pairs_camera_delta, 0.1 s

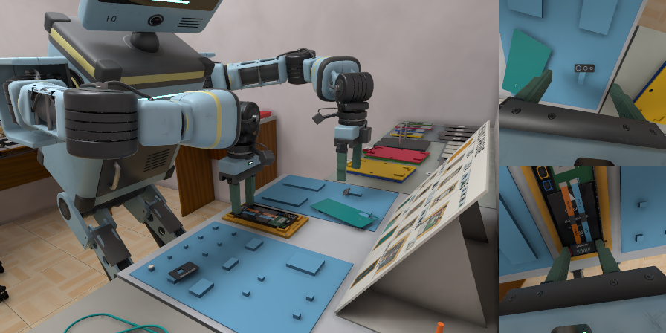R -15 89 772, 3 95 32, -58 28 -77, 44. L 258 9 835, 5 95 31, 58 -28 77, 100. Base. Camera 1098, -5 -95 -31

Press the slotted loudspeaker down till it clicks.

R: position x=+0 y=-2 z=-1 grip=+10 | L: rotation rx=-0.1 ry=+0.0 rz=-0.1
